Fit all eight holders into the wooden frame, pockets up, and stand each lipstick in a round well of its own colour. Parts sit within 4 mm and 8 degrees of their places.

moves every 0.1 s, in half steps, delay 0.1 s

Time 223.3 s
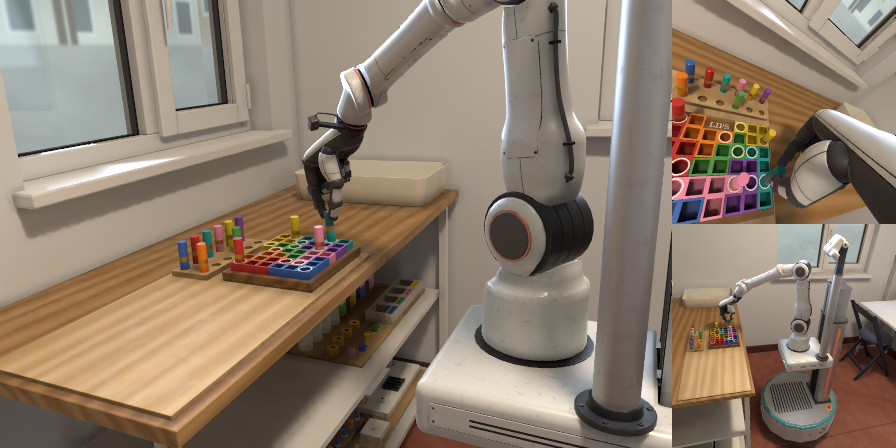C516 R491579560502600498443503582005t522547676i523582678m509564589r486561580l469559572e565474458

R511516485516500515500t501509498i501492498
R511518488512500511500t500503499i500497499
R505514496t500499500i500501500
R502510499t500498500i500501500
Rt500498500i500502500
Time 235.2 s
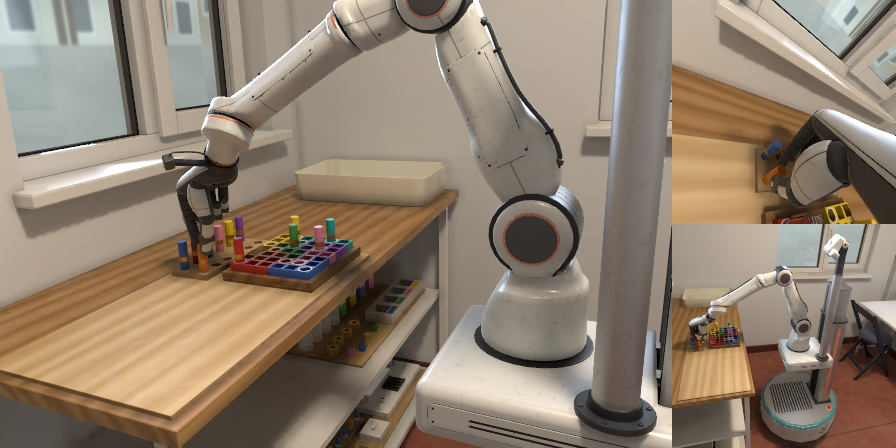C516 R426587535495600505442493581004t522547676i523583678m509561602r486557591l470556582e537481467

R502490499m500500495r500500496l501501496
R502476499r500500496
R511460504t501512497m500500496r500501496l500501497
R527454513497500497500t501511497m500500496r500501496l500501497
R549456523493500495500i501490497m500500496r499501496l500501497
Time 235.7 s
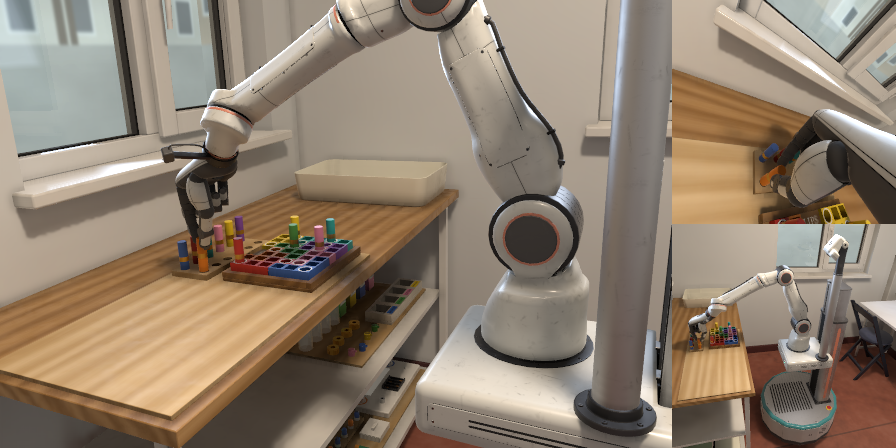C516 R428581535496600505442493582003t522548676i523583678m509562596r486558585l470558577e541479466

R571464533490500495500t501510497m500500496r499501496l500501497
R584474538489500494500i501491497m500501496
R588480540488500492500t501509498r500502498l500501498
R584486538489500491500i501491498m500502498
R583492537489502491500r500502499
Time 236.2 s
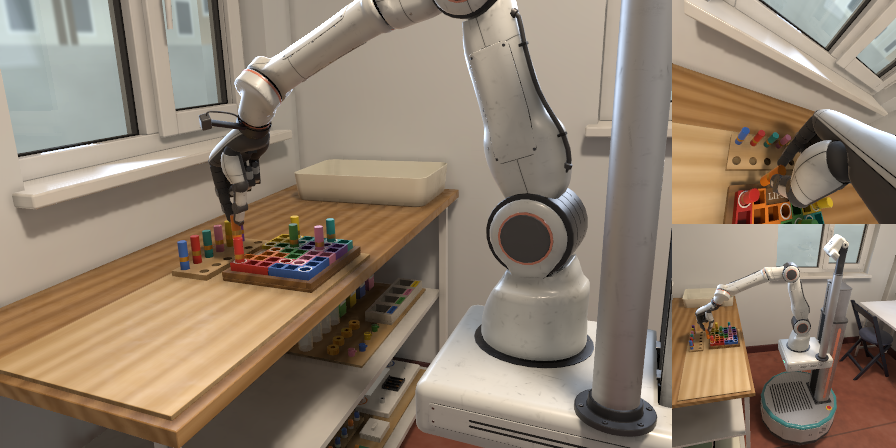C516 R448573544501600496442503581004t522547677i522583678m509563590r486559580l469559573e552476465

R565502528492502494500m500501499r499502499
R544516520495500494500t500507498i501492498
R522518510t500505499i501494498m500500501l500500501
R511510504t500503499i501496498m500499503r500499502l501499502
Ri501497499m500499505r500499504l501498503
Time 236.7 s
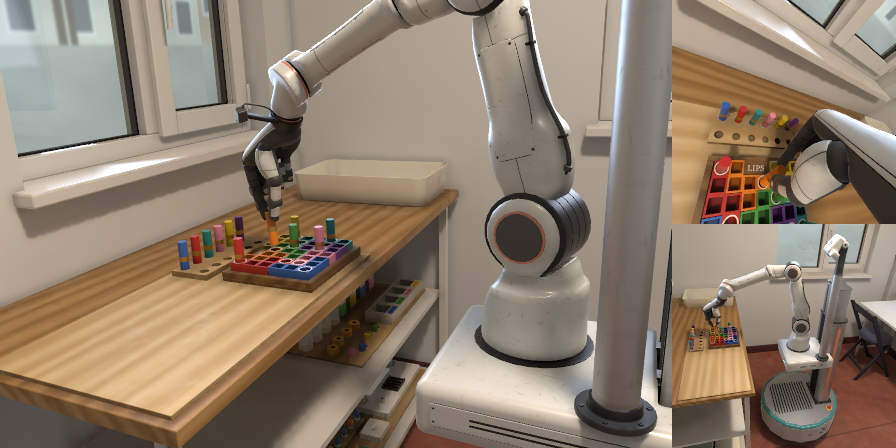C516 R461576550505599491443510581005t522547677i522583678m510564590r485561580l469559573e554476466

Rt500502499m500499506r500498505l501498504
Rt500505499i500495499r500499504l501499504
R500502500499500498500t501508498i501491498m499500501r500500501l501500501
R498508501496500495500i501492498m500501497r500501497l500501498
R495512504498500494500m500500496
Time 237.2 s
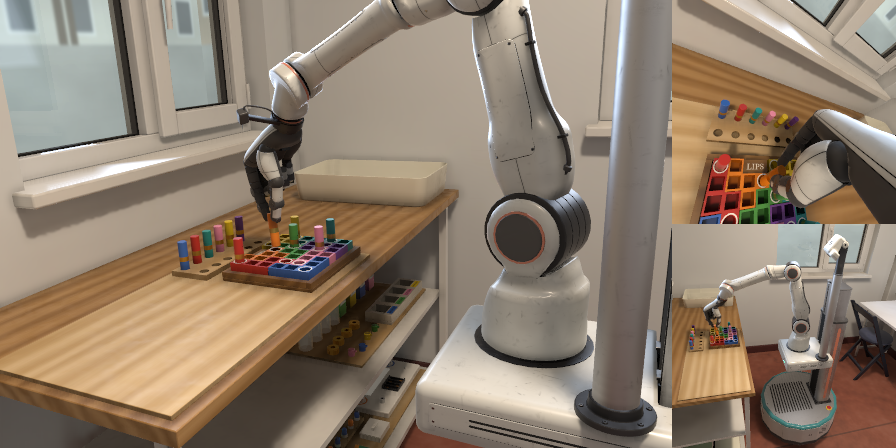C516 R461576550506599490443512581004t522547677i523583679m509563595r486559585l470557577e553476467

R494510505t500506498i500495498m500500497r500501497l500501498
R500506500505500503500t500504499i500496499m500499500r499500500l501500500
R508504491514500509500t500503499i500497499m500500503r500499502l501499502
R511502485512500511500t500505499i501495499m500500504r500499503l501499503
hold
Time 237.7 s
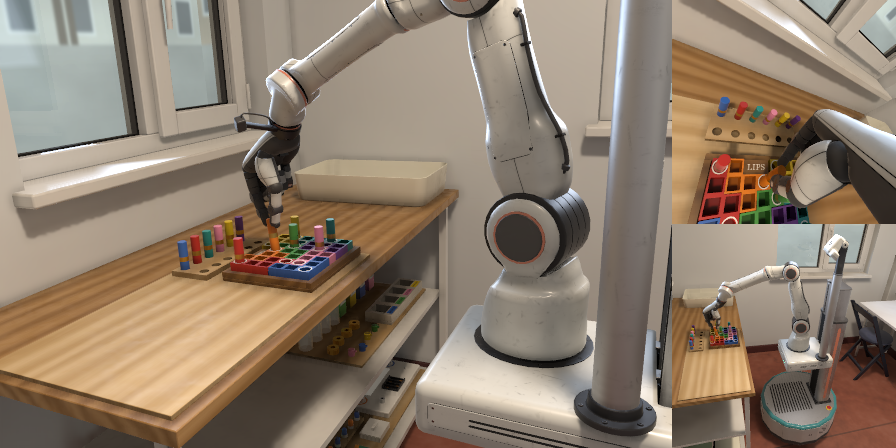C516 R461579549505600495443507582005t522547677i522584679m510563594r486559584l469558576e555475465

R504500499501500502500
Rt500504499i500496498
Rt500503499i500497499m500499501r500499501l501500501
R505502496507502505500m500499502r500499502l501499502
R511512488519502510500t501505499i501495499
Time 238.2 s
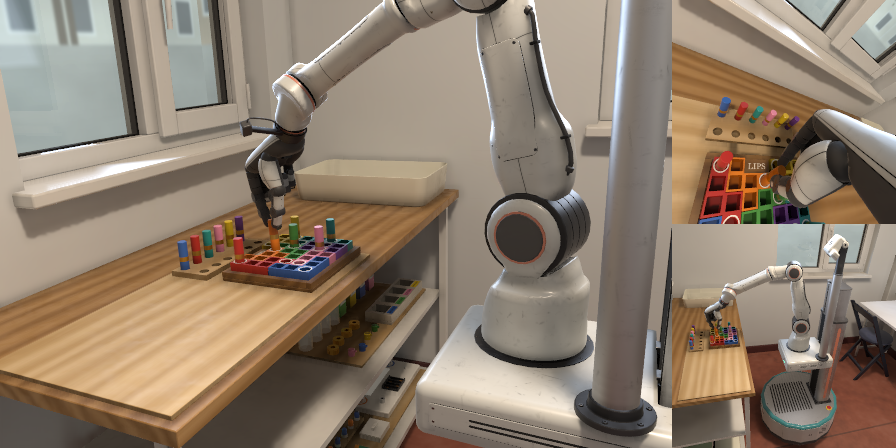C516 R461579549503600497443504582005t522547677i522584678m509562597r486559586l470557578e556475464

R511518482519500510500t500503499i500497499l500500501
R505516488t500499500i500500499m500501499r500501498l500501499
R500512497503500503500i500501500
R501508502t500498500i500502500
Rt500498500i500503500
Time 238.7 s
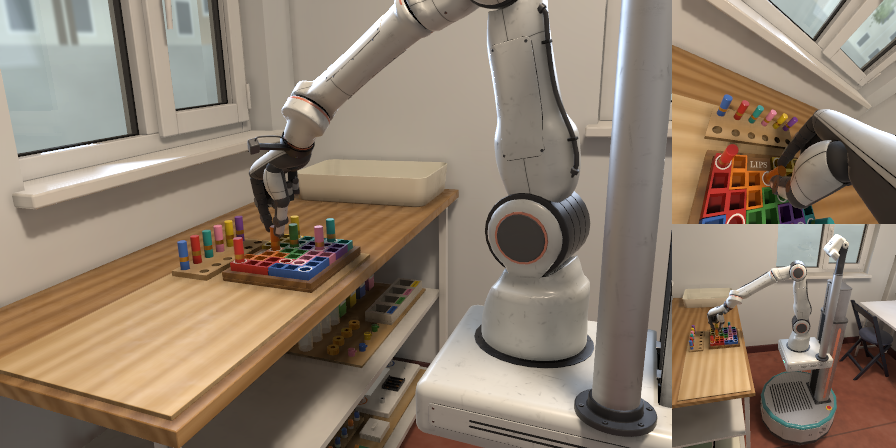C516 R462583547497600507443492582007t522545677i522585678m510563597r486559586l469557578e559474461

R502498499t500497500i499503500
R502496499i499504500m500499502r500499502l500499501
R502492499t500499500m500499505r500500503l501498503
R500484500m499498505r500501504l501498504
R500470500t500501500m499499504r500500503l501499504
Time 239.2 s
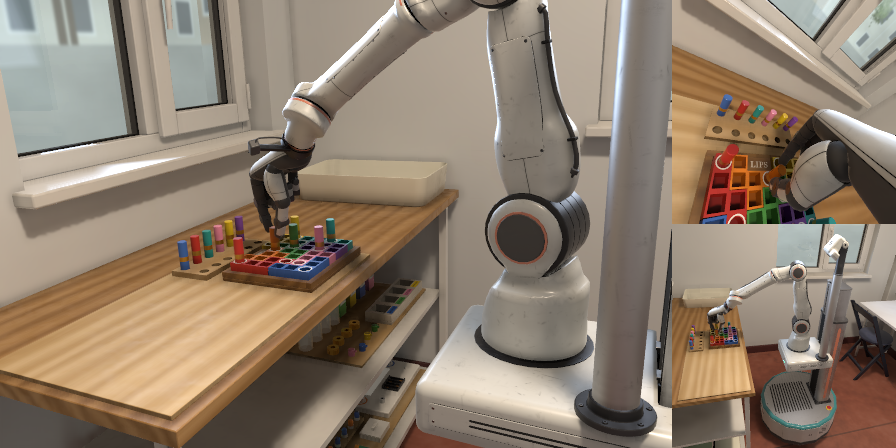C516 R462583547497600507443492582011t521543677i522589678m510562600r486559588l469556580e559474460

R487462503500494500500t500496500i500506500m499500503r500500503
R464462510499484498500t500492500i500510500m500501503l500500502
R438470520497474500500t500492500r500499502l500500502
R420482524497468500500i499505500r500499502
R410490528498464501500
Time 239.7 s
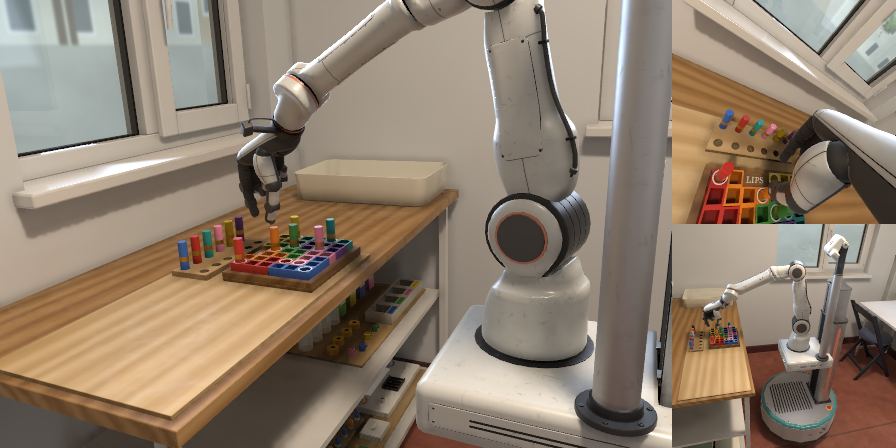C516 R452574550497600506432494573024t521535677i522598678m509562605r486558592l469555584e553476466

R409496526498464504500r500499502
R412500527500464506500r500499501
R418504524500466506500
R433514521500474506500
R457524514500482506500
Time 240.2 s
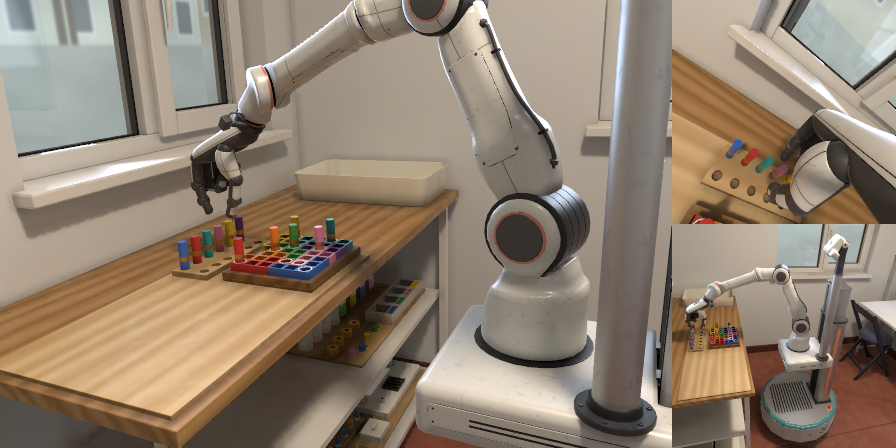C516 R429574557495600504412494547025t521534677i521599678m509562605r486557594l469555585e537484480

R477524507498490504500
R491510502
hold
R502498499
hold
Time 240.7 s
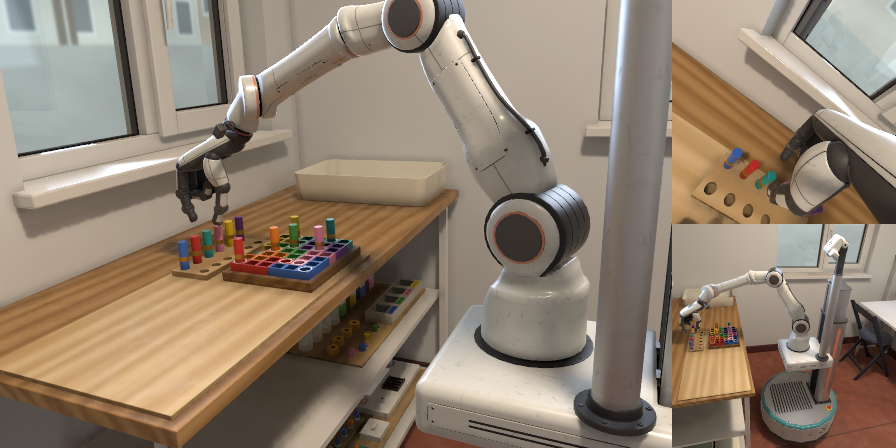C516 R424578559494600503409493542025t521534677i521599678m509562605r486557594l469555585e534487483

hold
R502510499t500503500i500497500
R500520500t500509500i500491500
R500528500t500512500i501488500
R502524499t500511500i501489500
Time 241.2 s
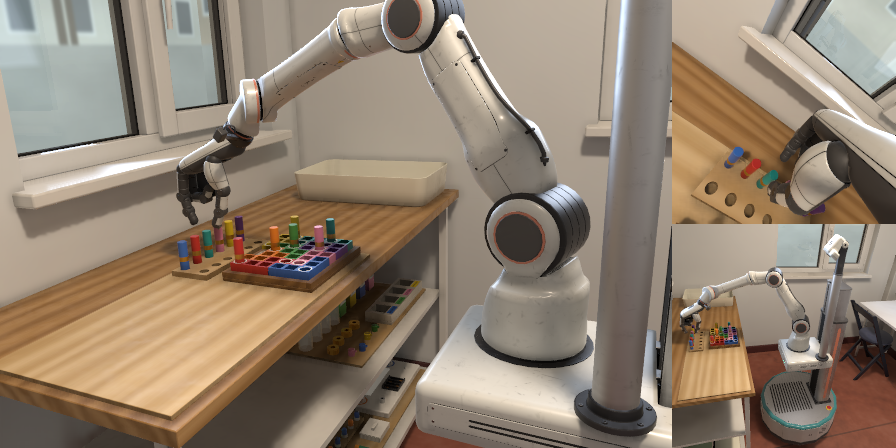C516 R423581559494600503409493542017t521540677i522593678m509562605r486557594l469555585e533487484

R503518500t500503499i500496499r500500499l501500499
R503514500t500499500i500498500r499500500l501500500
R502512499t500499500i500499500
R502510499t501505499i501494499m500500498r500500499l500501499
Rt501511497i501490497m500499495r500500496l501500496
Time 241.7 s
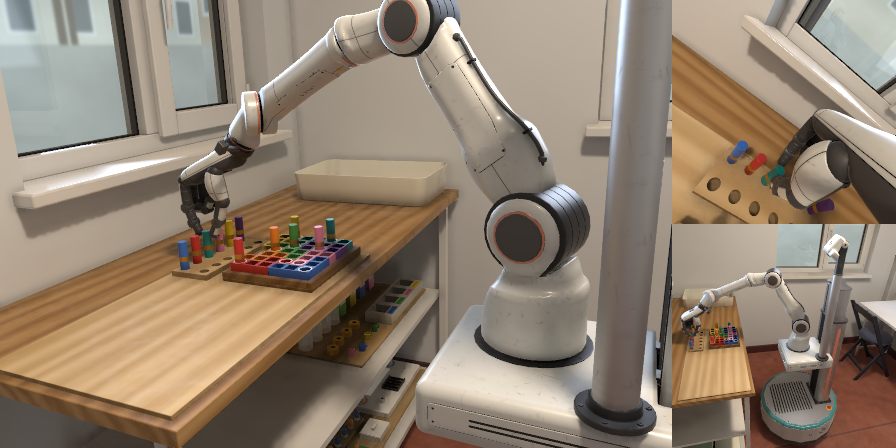C516 R423586559493600503410493542007t521545676i522585678m509562605r485557594l470555585e533488485

Rt501512497i502488496l501501496
Rm500500495r500500496l501501496
Rm500500495r500500496l501501496
R502496499i501490497r500501496
R502482499m500500496r500501496l500501497
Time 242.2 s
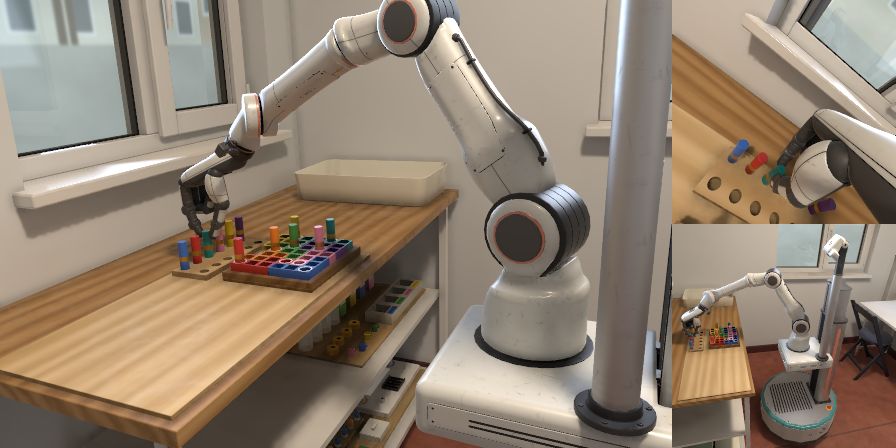C516 R424587559494600503410493542004t522548676i523583677m509562598r486557587l470557578e533488485

R504466499m500500496r500501496l500501497
R518450500500498500500
R537444500500494497500m500500496r500501496l500501497
R559442501499490493500
R578444501498488491500m500501497r500502498l500501498
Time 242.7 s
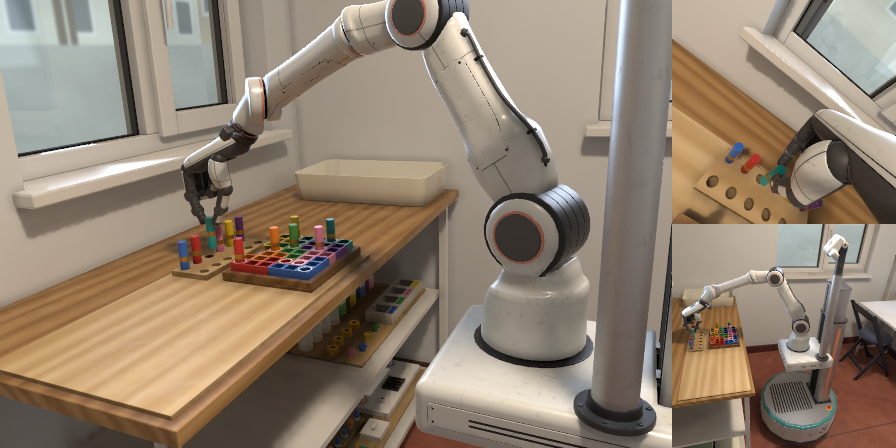C516 R429576559494600503408494539004t522548676i522583678m509562592r486558582l469558574e539484481

R589448499496488490500
R589454499495486488500m500502498r499502499l500501499
R594460501495486488500
R596466501495486488500
R598482499494484487500
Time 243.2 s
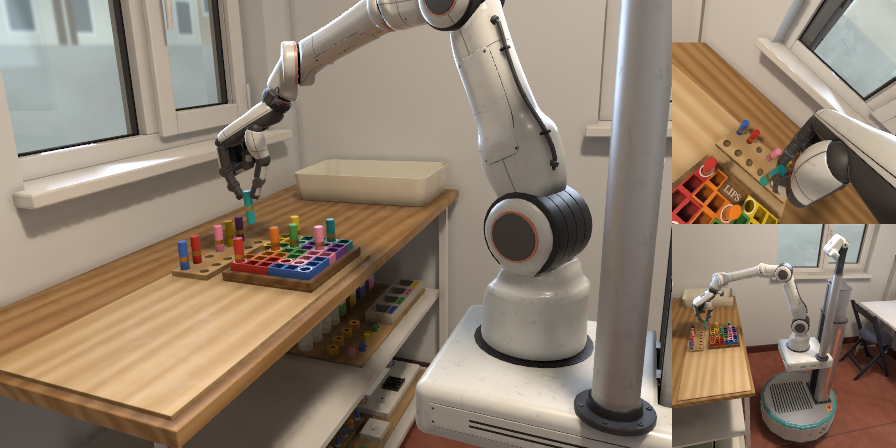C516 R453564559502600501404502528005t522548676i522583678m510564589r486560580l469560572e551479476

R595502499494486487500
R572534501495490491500
R547558499496492493500
R524564497
R510550499
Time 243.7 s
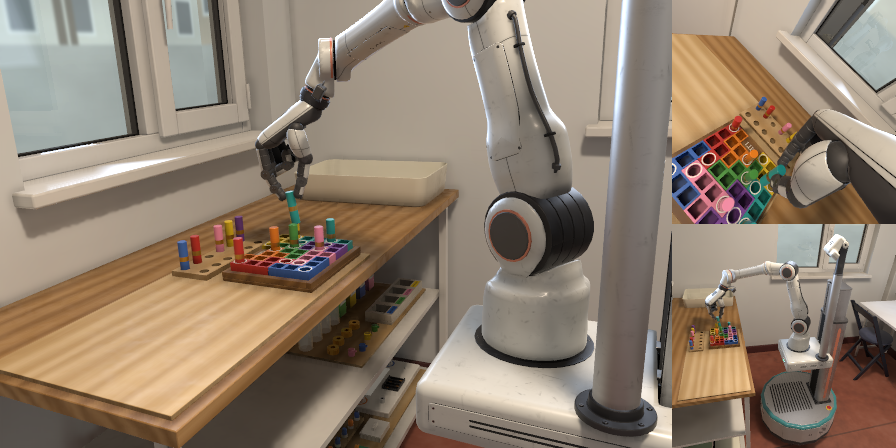C516 R472571558509600498402510518005t522548676i522583678m510564589r486560580l469560572e554478476

R504526499
hold
hold
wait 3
R499498498
hold
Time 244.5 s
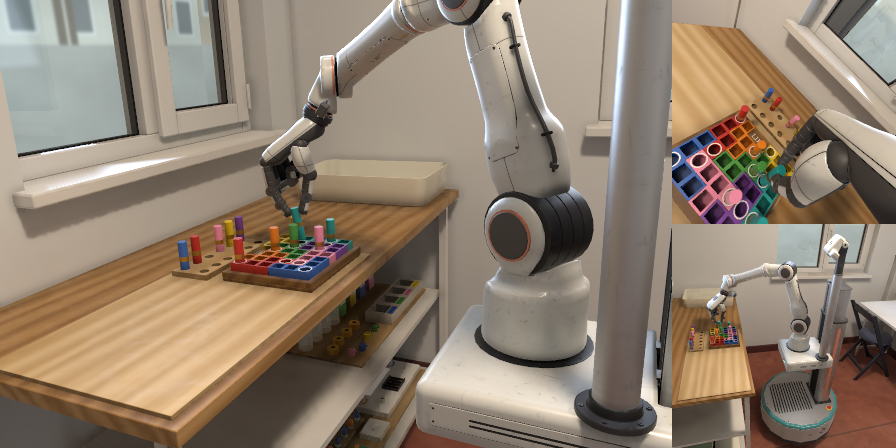C516 R473576558510599498402510518005t522548676i522583678m510564589r486560580l469560572e554478477

hold
hold
R502504499
R500510500499500498500
R496510501
R496508501500498500500
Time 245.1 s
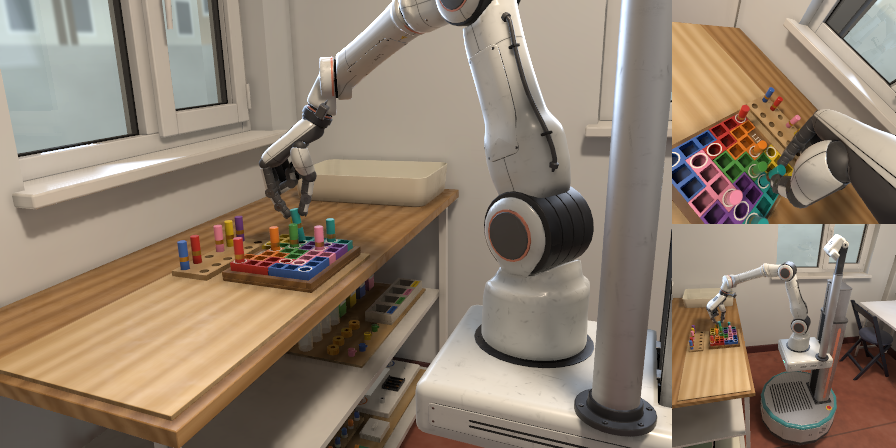C516 R472577559511599497402511518005t522548676i522583678m510564589r486560580l469560572e553479478

R506506498502498509500
R514504495505500517500
R514500498505502514500
hold
R502500499
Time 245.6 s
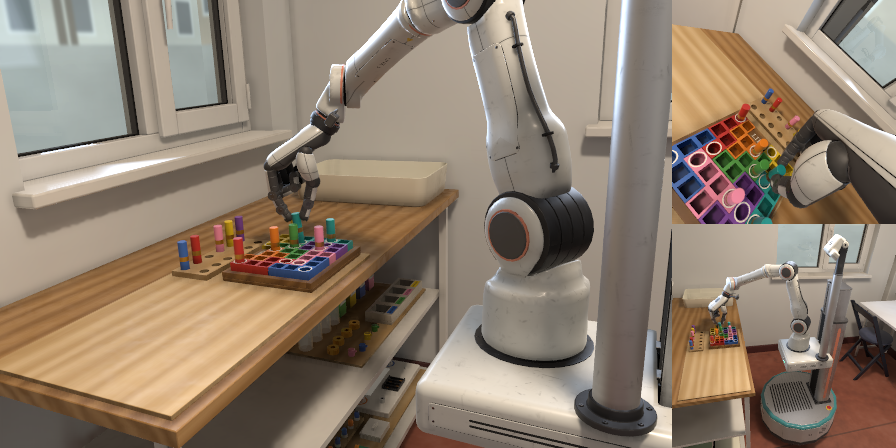C516 R474579559503600500402503518005t522548676i522583678m510564589r486560580l469560572e555478475

hold
R503500497500500503500
R510508496503500513500t500511497r500501499
R520516496506500522500t499508498i501492498
R516518497505500517500t500503499i501497499r500500499
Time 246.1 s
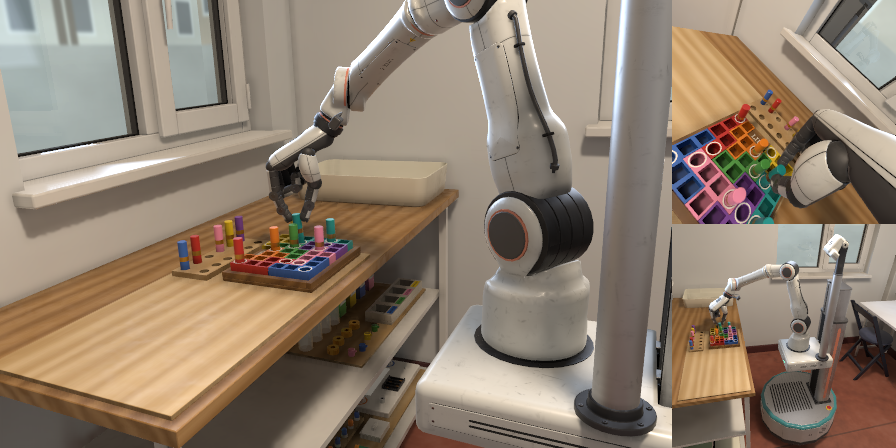C516 R474581558497600501402496518005t522548676i522583678m510564589r486561579l469560572e558477474

R507514499t500499500i500501500r500499500
R500510500t501498500
Rt500498500i499502500
Rt500498500i499502500
R500496497
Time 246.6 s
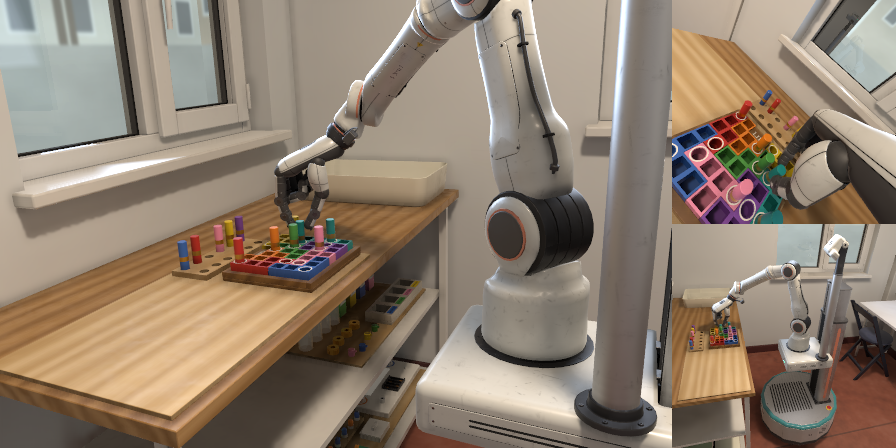C516 R475583558491600503402491518008t522545676i522585678m510564589r486560579l469560572e558477474

R502494499i500502500m500500503r500499502l500499502
R502490499i500502500m500498509r500499505l502496504
R502480499t500499500i500502500m500499506r500499505l501498506
R498468501t500497500i499503500m499499509r500498509l502497506
R482464513t500491500i499508500m499499507r500499507l501499508
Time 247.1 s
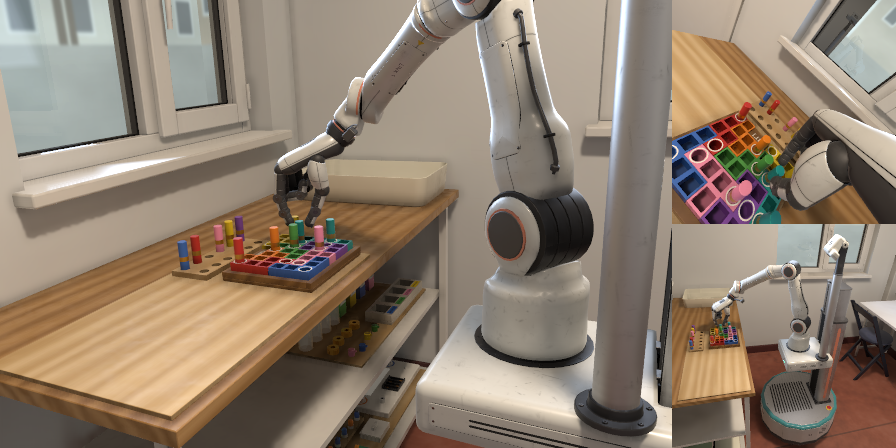C516 R475580558491600503402491518011t521544676i522589678m510563596r486558585l469557577e559476473

R463466527t500491500i499509500m499499507r500499506
R443474542m500499504
R431484549499500498500m500500503r500500503
R426490552i500501500l500500501
R424494553
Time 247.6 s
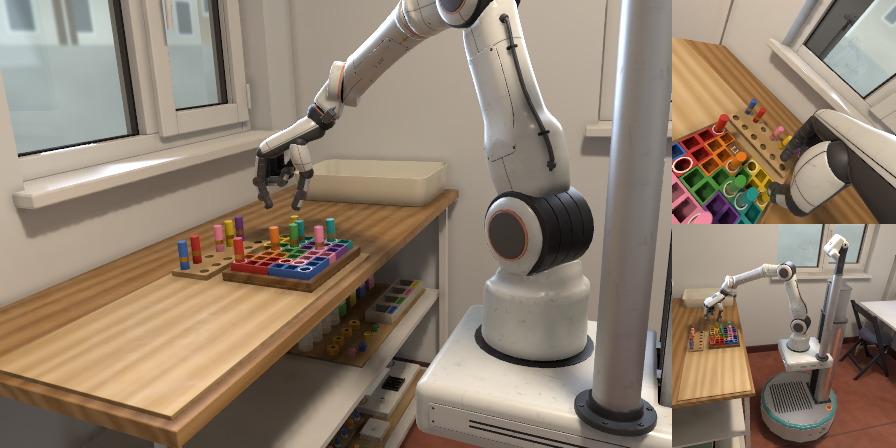C516 R462574568493600502402493517024t521535676i521598678m509561605r486557593l470555584e550482484

R424496556500500503500
R425500555
R430506551501500502500
R438510544
R455518531
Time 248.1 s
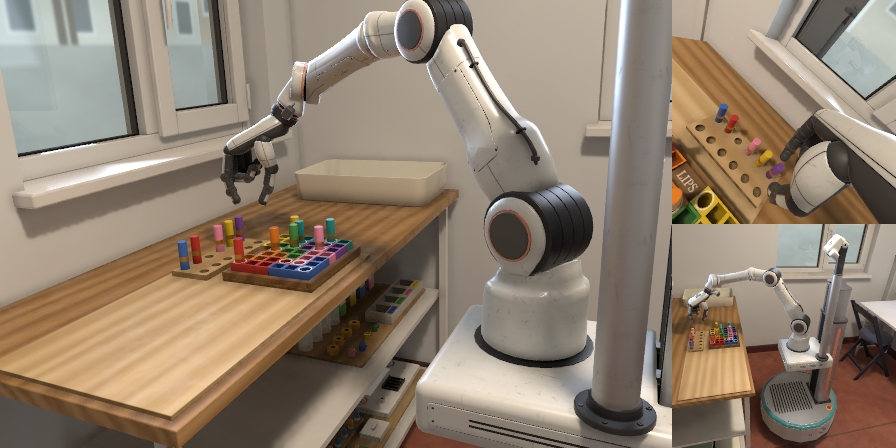C516 R442574583494600500402494517024t521534676i522599678m509562605r486557594l470555585e536495500

R475522520
R489516509
hold
hold
R502508499t500502500i500497500
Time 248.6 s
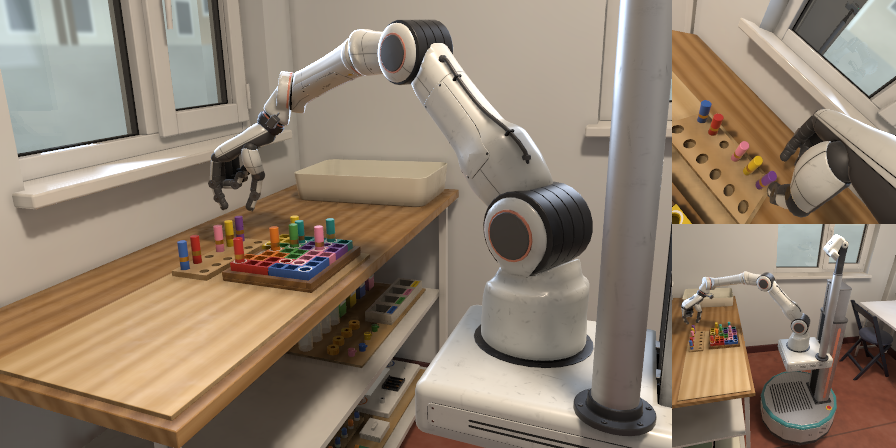C516 R437578587493600501402493517024t521534676i522599678m509562605r486557594l470555585e534499503

R502520499t500508500i500491500
R502526499t500511500i500488500
R502522499t500510500i500489500
R502520499t500504501
R502518499t500502501
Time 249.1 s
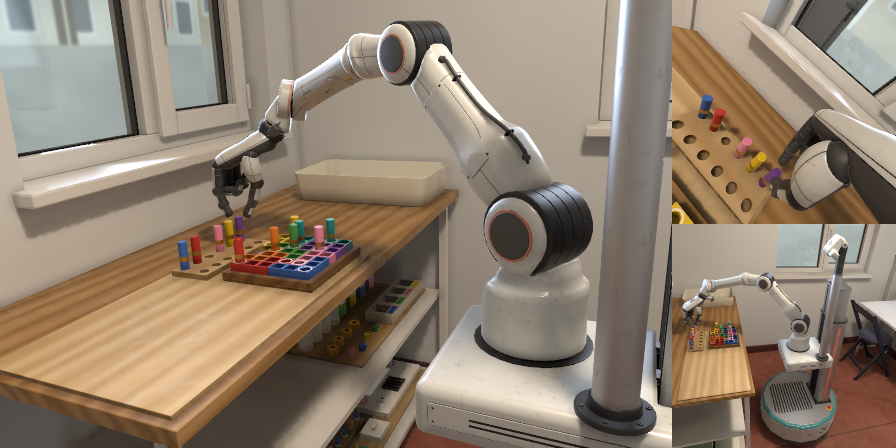C516 R437584587493600501402493517007t521545676i522586678m509562605r486557594l470555585e533500504

R500512497t500503500i500499500
R500506497i501495499m500500499r500500499l500500499
Rt501508497i502489497m500500496r500500496l501501497
Rm500499495l501501496
Ri501493498m500500495r500500496l501501496
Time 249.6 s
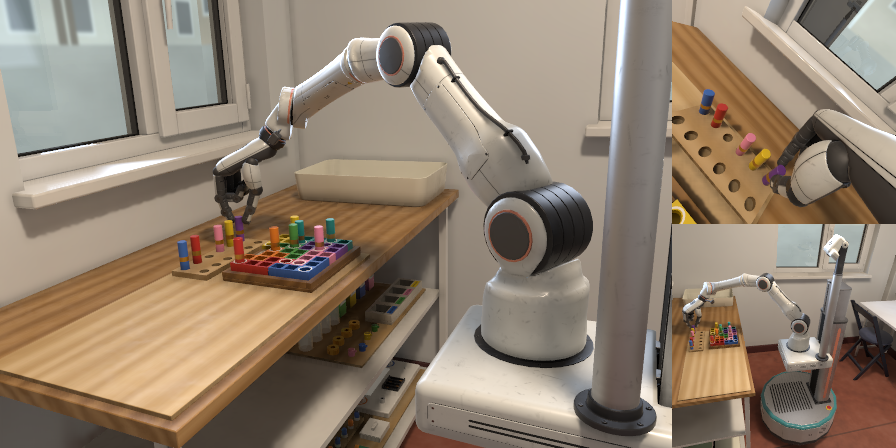C516 R437586587493600501402493517004t521547676i523582678m509562603r486557591l470556583e533500504

R502498499t501509498i501492498m500500495r500500496l501501496
R502496499t501512497i501489497m500500496r500500496
R502482499t501513497m500500496r500501496l500501497
R503466497t501510497m500500496r500501496l500501497
R512446492t501508498i501492497m500500496r499501496l500501497
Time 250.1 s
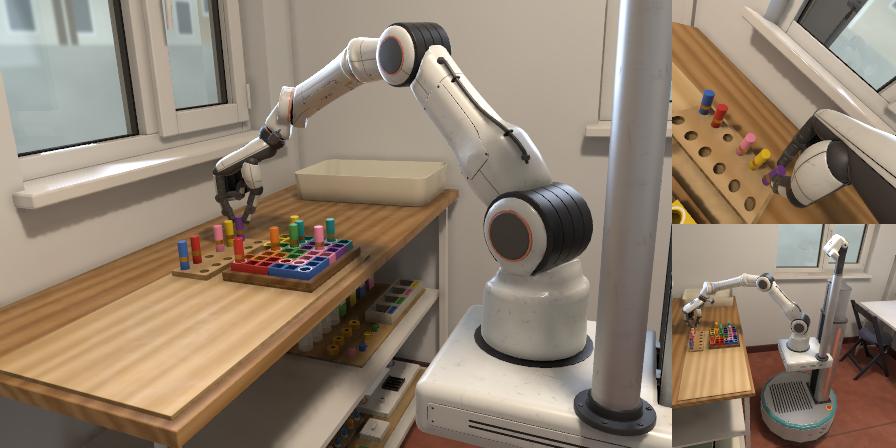C516 R437584587493600501402492517003t521547676i522582678m509562596r486558585l470557577e533499503

R524438485500500497500t501506499i501494498m500500496r499501496l500501497
R545434469499500496500t501504499i501496499m500501497r499502498
R564440455499500493500m500501499
R576450447498500491500i500497499m500500501r500501501l501499501
R577460446496500490500t500503499m500500503r500500503l501499502
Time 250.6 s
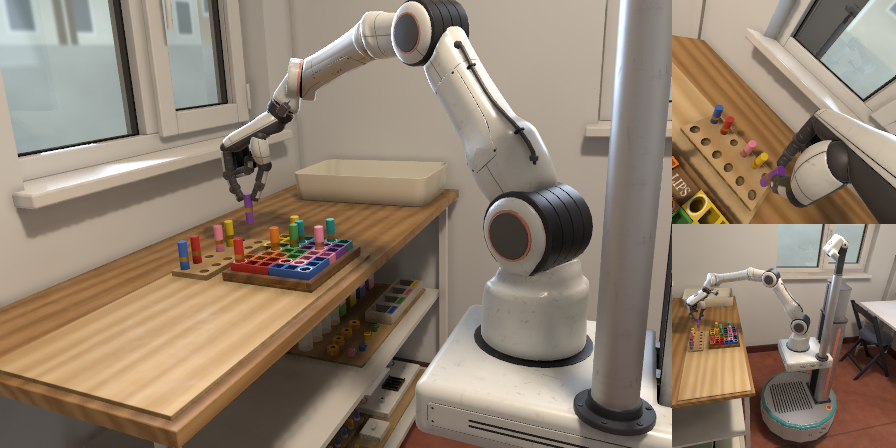C516 R448569579495600502402495518005t522547677i523582678m509563592r486560581l469559574e543487492

R580466443496500490500i500497499m500500504r500499503l501499503
R582468442496500490500t500504499m500500503r500499503
R583474440495498488500t501507498i501494498m500500501r500500501
R583484440497498487500t501508498i501493498m500500498r500501498l500501499
R583500440497500487500m500500496r500501497l500501497
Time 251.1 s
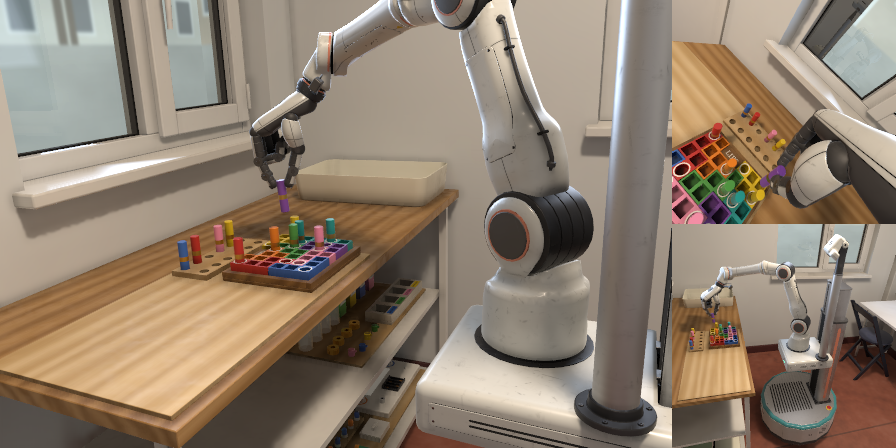C516 R470561564503600500402503518004t522547676i523582678m509563596r486559585l470557577e556477474

R579516444495500488500t501509498i501492498m500500496r500501496
R562542456m500501496l500501497
R542564472496500493500r499501497
R521564484t501506499i501493498r499501498
R508548493t501505499i501495498r500501499
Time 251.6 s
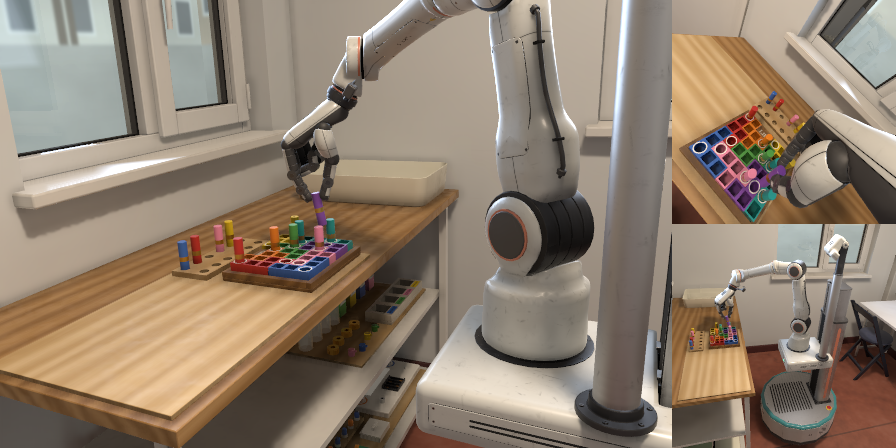C516 R486571552509600498402509518004t522547676i522582678m510564590r486560580l469559573e562475466

R503526497t500504499i500496499m500499502r500500502l501499502
Rt500503499i500497499m500499504r500499503l501498503
Ri500497499m499499505r500499505l501498504
Rt500502499i500497499m499499505r500499504l501499504
Rm500499504r500499504l501499503
